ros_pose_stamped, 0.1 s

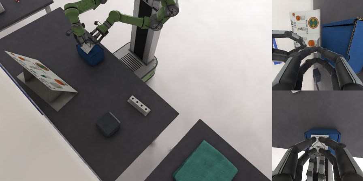R 579 1 200, 0 20 -98, 1 -98 -20, 4, tips 19 -10 146, 18 10 147, -18 10 147, -18 -10 147. L 509 7 164, 92 2 -39, -39 -1 -92, 0, tips 18 3 146, 18 -8 146, -18 -7 146, -18 4 145. Base. Camera 1060 875 1372, -38 -27 -89, -71 70 9
right_pose: {position: {x: 0.5795, y: 0.0009, z: 0.2004}, orientation: {x: -0.995, y: -0.008, z: 0.001, w: 0.102}}
right_gripper: {position: 0.0042}
right_thumb: {thumb_x: 0.0187, thumb_y: -0.0102, thumb_z: 0.1464}
right_index: {index_x: 0.0184, index_y: 0.0100, index_z: 0.1468}
right_middle: {middle_x: -0.0184, middle_y: 0.0103, middle_z: 0.1468}
right_ring: {ring_x: -0.0184, ring_y: -0.0105, ring_z: 0.1468}
left_pose: {position: {x: 0.5093, y: 0.0068, z: 0.1637}, orientation: {x: -0.594, y: 0.583, z: -0.387, w: 0.397}}
left_gripper: {position: 0.0000}
left_thumb: {thumb_x: 0.0182, thumb_y: 0.0034, thumb_z: 0.1457}
left_index: {index_x: 0.0184, index_y: -0.0077, index_z: 0.1455}
left_middle: {middle_x: -0.0184, middle_y: -0.0069, middle_z: 0.1457}
left_ring: {ring_x: -0.0184, ring_y: 0.0042, ring_z: 0.1455}
base: {forward: 0.0000, left: 0.0000, turn_left: 0.000}

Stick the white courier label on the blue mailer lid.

right_pose: {position: {x: 0.5790, y: 0.0059, z: 0.2006}, orientation: {x: -0.994, y: -0.008, z: 0.001, w: 0.106}}
right_gripper: {position: 0.0041}
right_thumb: {thumb_x: 0.0187, thumb_y: -0.0104, thumb_z: 0.1465}
right_index: {index_x: 0.0184, index_y: 0.0095, index_z: 0.1461}
right_middle: {middle_x: -0.0184, middle_y: 0.0102, middle_z: 0.1468}
right_ring: {ring_x: -0.0184, ring_y: -0.0104, ring_z: 0.1469}
left_pose: {position: {x: 0.5078, y: 0.0019, z: 0.1616}, orientation: {x: -0.593, y: 0.581, z: -0.392, w: 0.398}}
left_thumb: {thumb_x: 0.0182, thumb_y: -0.0091, thumb_z: 0.1389}
left_index: {index_x: 0.0184, index_y: 0.0103, index_z: 0.1365}
left_middle: {middle_x: -0.0184, middle_y: 0.0119, middle_z: 0.1358}
left_ring: {ring_x: -0.0184, ring_y: -0.0120, ring_z: 0.1374}
